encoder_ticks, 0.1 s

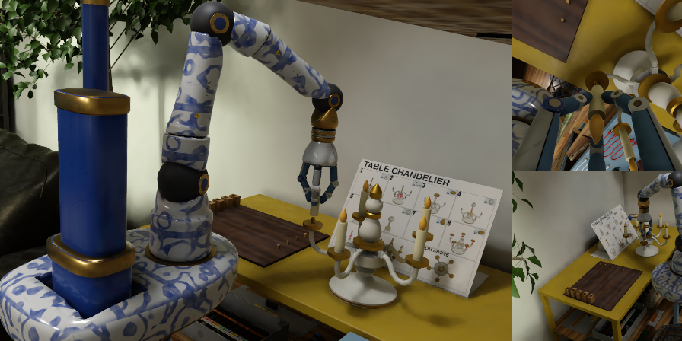R joints -17 5 -45 119 5 58 62, 374 -148 225, 0 1 -100, -3 -100 -1, 16, tips 0 -16 146, 15 8 146, -13 8 147. Torso joints 508. Base. Camera -631 -772 582, 75 62 -25, 65 -76 7
1850,2105,1536,3407,2102,2703,2752,16,0,-16,146,15,8,146,-13,8,147,508,0,0,2048

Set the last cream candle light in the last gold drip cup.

1851,2119,1540,3411,2115,2689,2747,2,0,-3,140,-2,-1,137,4,-2,137,508,0,0,2048
